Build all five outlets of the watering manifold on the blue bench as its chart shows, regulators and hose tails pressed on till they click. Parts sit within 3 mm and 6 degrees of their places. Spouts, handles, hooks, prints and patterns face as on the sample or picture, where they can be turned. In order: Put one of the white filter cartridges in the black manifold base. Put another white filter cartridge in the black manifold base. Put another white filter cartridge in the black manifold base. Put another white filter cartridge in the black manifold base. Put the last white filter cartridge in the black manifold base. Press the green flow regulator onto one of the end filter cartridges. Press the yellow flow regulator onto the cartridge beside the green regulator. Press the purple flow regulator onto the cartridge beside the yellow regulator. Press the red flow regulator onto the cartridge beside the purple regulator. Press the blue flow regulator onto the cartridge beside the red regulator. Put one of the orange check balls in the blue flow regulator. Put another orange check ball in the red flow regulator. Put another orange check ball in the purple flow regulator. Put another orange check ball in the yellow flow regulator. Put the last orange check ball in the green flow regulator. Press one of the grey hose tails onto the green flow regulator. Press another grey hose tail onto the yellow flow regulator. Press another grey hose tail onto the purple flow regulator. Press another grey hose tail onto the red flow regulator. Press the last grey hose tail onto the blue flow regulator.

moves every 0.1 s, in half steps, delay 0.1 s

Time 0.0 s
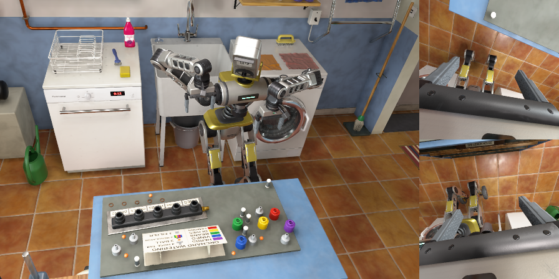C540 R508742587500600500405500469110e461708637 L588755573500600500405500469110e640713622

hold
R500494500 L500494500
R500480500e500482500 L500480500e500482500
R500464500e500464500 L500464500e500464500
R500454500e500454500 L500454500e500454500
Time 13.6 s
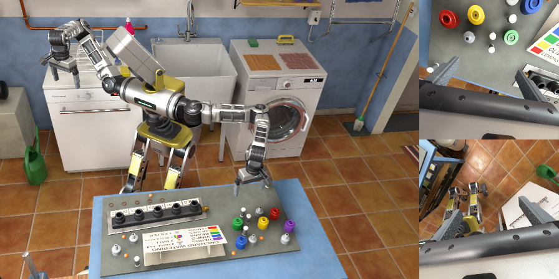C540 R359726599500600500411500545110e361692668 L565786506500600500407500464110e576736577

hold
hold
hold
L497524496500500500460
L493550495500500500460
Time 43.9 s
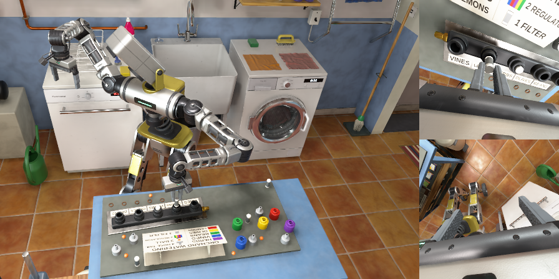C540 R359726599500600500411500545110e361692668 L489796499500600500406500465018e553749530

L500528500
L500530500
L500528500
L500522500
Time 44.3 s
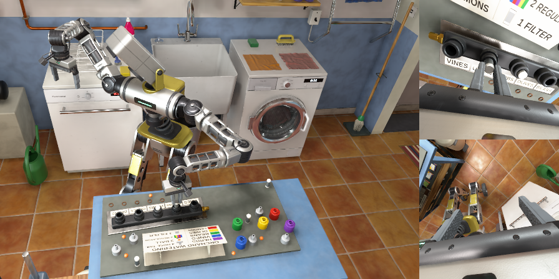C540 R359726599500600500411500545110e361692668 L489803499500600500406500465018e554750530

L500516500
L500508500
hold
L500500500
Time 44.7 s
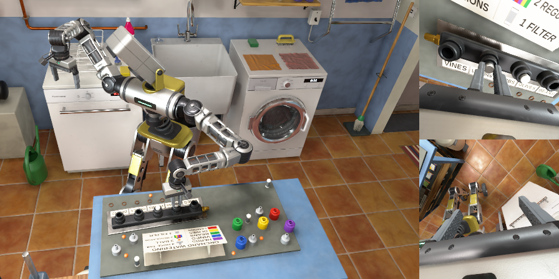C540 R359726599500600500411500545110e361692668 L489805499500600500406500465018e554751530

hold
L500500500500500500517
hold
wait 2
L502496500
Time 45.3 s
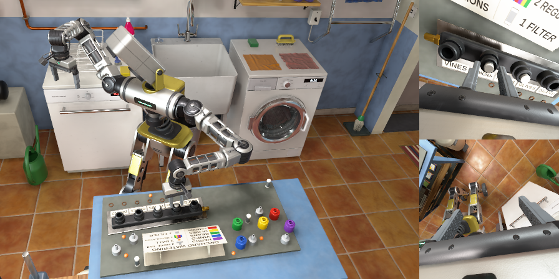C540 R359726599500600500411500545110e361692668 L489805499500600500406500465035e554751530

L512476498
L528456498
L558460497500496500500
L590478497500494500500
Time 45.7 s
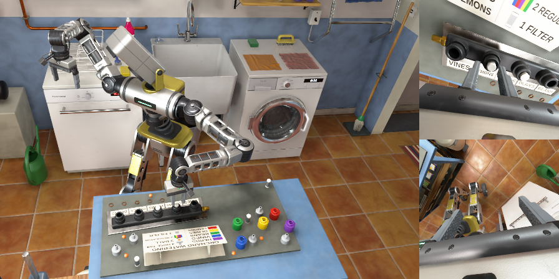C540 R359726599500600500411500545110e361692668 L493799498500600500406500465035e558748534

L607494496500494500500
L609504496502494500500
L608508494500492500500
L609510496500492500500
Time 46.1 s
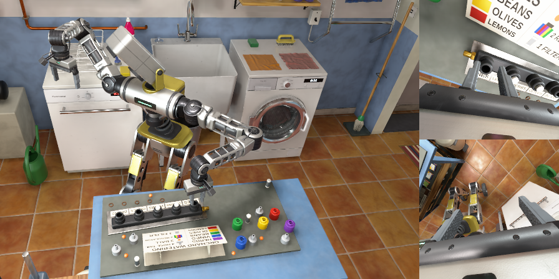C540 R359726599500600500411500545110e361692668 L516798497500600500408500460035e568742550

L609510496500494500500
L607510496500494500500e517482548
L606510494500492498500e514490542
L608510494500492498500
